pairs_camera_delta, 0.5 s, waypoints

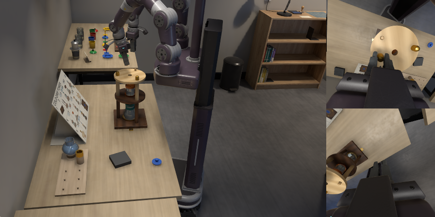R -195 -384 2030, -5 85 52, 24 -50 83, 13. L -215 -272 1825, 18 81 56, 27 51 -82, 21. Base. Camera 1103, 6 -85 -52

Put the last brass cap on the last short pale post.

R: position x=+0 y=+0 z=+0 rotation rx=+0.0 ry=+0.0 rz=+0.0 | L: position x=+51 y=-3 z=+18 rotation rx=-0.1 ry=+5.6 rz=+2.7 grip=-9 | base forward=+0 left=+0 turn_left=+0.0
